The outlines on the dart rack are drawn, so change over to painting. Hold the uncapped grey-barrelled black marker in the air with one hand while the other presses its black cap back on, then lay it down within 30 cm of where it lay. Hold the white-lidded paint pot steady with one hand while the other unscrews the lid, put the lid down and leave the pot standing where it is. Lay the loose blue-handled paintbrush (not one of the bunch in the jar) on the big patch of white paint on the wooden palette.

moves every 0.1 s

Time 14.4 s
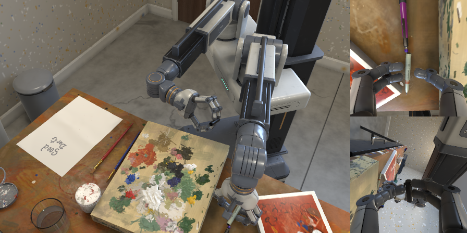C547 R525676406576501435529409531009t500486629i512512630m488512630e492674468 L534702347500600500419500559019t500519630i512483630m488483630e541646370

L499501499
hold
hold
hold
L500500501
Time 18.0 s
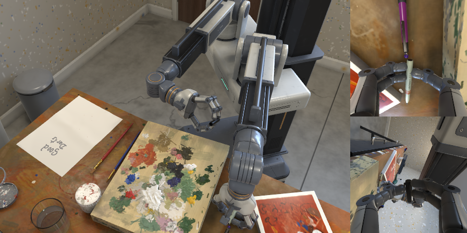C547 R525676406576501435529409531009t500486629i512512630m488512630e492674468 L533704346501600500419500559006t500513629i512490630m488490630e540648370

L499468503
L492462512497500502500
L483458522493499505500
L475458533490498507500
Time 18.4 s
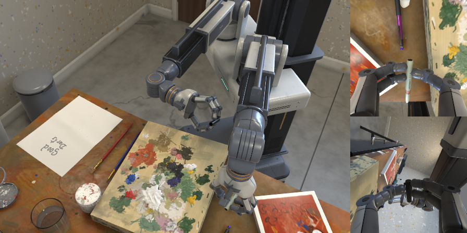C547 R525676406576501435529409531009t500486629i512512630m488512630e492674468 L531691349498600497419501559006t500513629i512490630m488490630e539636376

L469460541488498508500
L466462544487498509500
L467463544487497510500
L470466540488497509500
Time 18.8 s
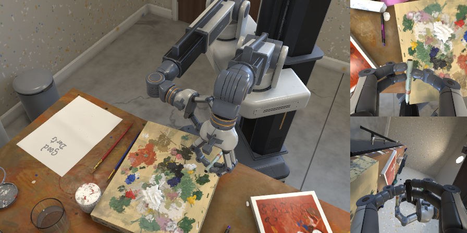C547 R525676406576501435528409532009t500486629i512512630m488512630e492674468 L518675366486597479417501556006t500513629i512490630m488490630e535626403

L473470536490498508500
L480478526493499506500
L488486516496499503500
L495492507498500502500
